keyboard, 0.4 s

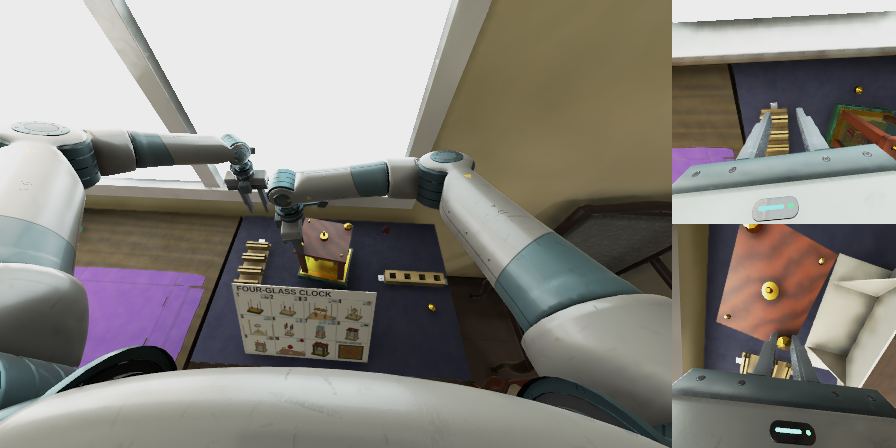R -116 630 367, 0 100 0, 6 0 -100, 24. L -290 658 547, 0 100 0, 100 0 4, 46. Base. Camera 1635, 0 81 58, 100 0 0

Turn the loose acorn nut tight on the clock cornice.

R> e16 x24
